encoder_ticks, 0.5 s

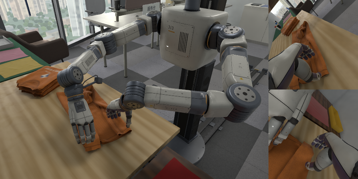R joints 80 4 -82 40 104 -59 -53, 694 48 856, 7 0 -100, 18 98 1, 58, tips 15 10 125, 21 83 125, 4 84 125, -13 84 122, -28 87 109. L joints 70 36 -74 87 103 -68 -51, 545 77 856, 0 -2 -100, 7 100 -2, 59, tips 15 -10 124, 21 -83 125, 4 -84 125, -13 -84 122, -28 -87 109. Torso joints 626. Base. Camera 883 549 1387, -54 -64 -55, -76 65 0
2958,2092,1118,2506,3234,1380,1445,58,15,10,125,21,83,125,4,84,125,-13,84,122,-28,87,109,2847,2458,1210,3040,3217,1279,1471,59,15,-10,124,21,-83,125,4,-84,125,-13,-84,122,-28,-87,109,626,0,0,2048

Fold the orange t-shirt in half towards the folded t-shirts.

2928,2075,1129,2462,3234,1386,1393,59,15,10,125,21,83,125,4,83,125,-13,84,122,-28,86,109,2824,2446,1192,3021,3210,1308,1447,59,15,-10,124,21,-83,125,4,-83,125,-13,-84,122,-28,-87,109,627,0,0,2048
